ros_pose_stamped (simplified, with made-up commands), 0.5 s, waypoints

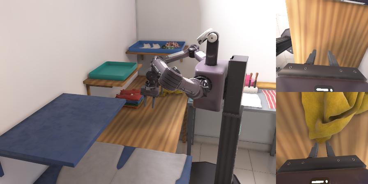R 518 -291 818, 0 0 -100, -100 -4 0, 26. L 361 267 972, 8 1 -100, 98 18 8, 40. Base. Camera -209 1468 1624, 44 -81 -39, -89 -46 -3
right_pose: {position: {x: 0.5183, y: -0.2905, z: 0.8179}, orientation: {x: 0.720, y: -0.694, z: 0.000, w: 0.001}}
right_gripper: {position: 0.0260}
left_pose: {position: {x: 0.3613, y: 0.2669, z: 0.9720}, orientation: {x: 0.639, y: 0.768, z: 0.031, w: 0.028}}
left_gripper: {position: 0.0400}
base: {forward: 0.0000, left: 0.0000, turn_left: 0.000}

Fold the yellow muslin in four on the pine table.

right_pose: {position: {x: 0.5231, y: -0.2946, z: 0.8017}, orientation: {x: 0.687, y: -0.727, z: -0.001, w: 0.003}}
left_pose: {position: {x: 0.3612, y: 0.2669, z: 0.9720}, orientation: {x: 0.639, y: 0.768, z: 0.031, w: 0.028}}
base: {forward: -0.0001, left: 0.0000, turn_left: 0.000}
